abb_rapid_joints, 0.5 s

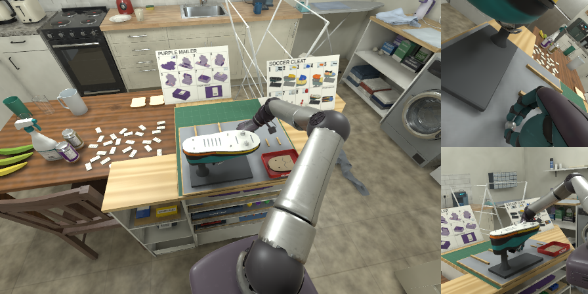R joints 49 72 41 60 -4 66 -105, 599 -183 38, 0 0 -100, 21 98 0, 11, tips 15 34 124, 23 60 125, 6 60 125, -10 41 56, -22 41 51. Torso joints 767. Base. Camera 17 127 770, 62 -20 -76, -31 -95 0
MoveAbsJ [48.5,72.2,41.2,59.7,-4.0,66.0,-105.1], vmax, fine, tool0;
g_MoveTo 10.9;
Set_thumb [15.5,34.0,123.8];
Set_index [23.2,59.6,124.8];
Set_middle [5.7,60.2,125.2];
Set_ring [-10.2,41.2,56.4];
Set_little [-21.7,41.2,51.2];
Set_torso [767.0];
Set_base [0.0,0.0,0.0];

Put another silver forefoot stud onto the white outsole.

MoveAbsJ [48.7,60.3,44.8,57.9,-1.8,80.2,-102.4], vmax, fine, tool0;
g_MoveTo 0.0;
Set_thumb [15.4,42.0,121.7];
Set_index [23.2,55.6,123.8];
Set_middle [5.7,55.2,123.2];
Set_ring [-10.2,43.2,55.4];
Set_little [-21.4,41.4,50.9];
Set_base [0.1,0.2,0.0];
